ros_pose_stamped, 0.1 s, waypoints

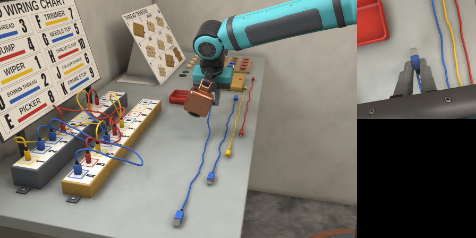R 568 -175 54, 2 -39 -92, -100 -5 1, 13. Base. Camera 359 843 455, 28 -87 -41, -95 -31 0
pose: {position: {x: 0.5683, y: -0.1752, z: 0.0536}, orientation: {x: 0.712, y: -0.674, z: 0.142, w: 0.138}}
gripper: {position: 0.0129}
base: {forward: 0.0000, left: 0.0000, turn_left: 0.000}

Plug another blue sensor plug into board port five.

pose: {position: {x: 0.6020, y: -0.1581, z: 0.0760}, orientation: {x: 0.723, y: -0.683, z: 0.068, w: 0.071}}
gripper: {position: 0.0001}
base: {forward: -0.0001, left: 0.0000, turn_left: 0.000}
